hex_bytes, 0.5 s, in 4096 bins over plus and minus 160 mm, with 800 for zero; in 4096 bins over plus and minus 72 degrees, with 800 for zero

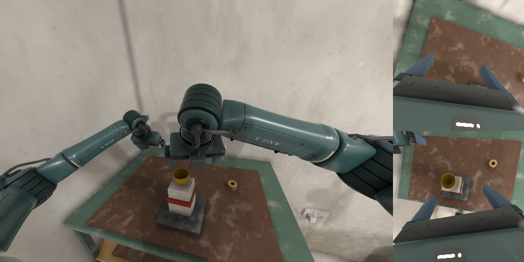R -8 232 304, -7 86 51, 99 1 13, 110. L -207 340 542, 6 87 48, 99 1 -13, 110. Base. Camera 539, 0 41 91, 100 0 0

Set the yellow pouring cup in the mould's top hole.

done
